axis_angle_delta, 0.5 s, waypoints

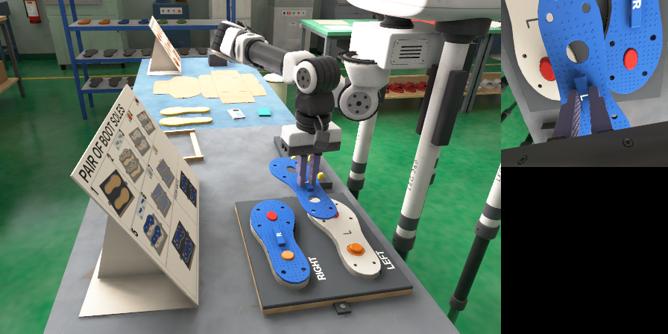R 451 235 108, 0 -1 -100, 100 9 0, 13. Base. Camera 698 886 510, -17 -86 -48, -98 18 2

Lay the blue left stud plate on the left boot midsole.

position: -6.1 9.1 -2.4; rotation: 0.01 -0.07 -1.00 4.9; gripper: 0.0
